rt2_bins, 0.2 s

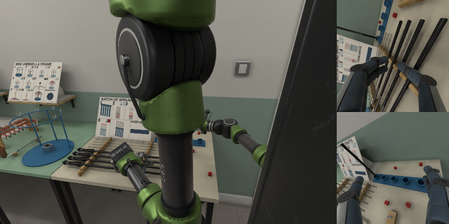R 692 206 909, 77 51 -39, 42 -86 -30, 126, tips 0 -75 146, 12 74 147, -12 74 147. L 441 436 798, 87 3 -49, -47 -25 -85, 20, tips 0 19 146, 12 -18 147, -12 -18 146. Base. Camera -180 155 1364, 89 21 -40, 22 -97 -2

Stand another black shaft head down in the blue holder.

0 128 128 128 128 128 128 0 128 128 128 128 128 128 128 128 128 113 127 116 145 158 113 215 128 128 128 128 128 128 128 128 128 128 128 128
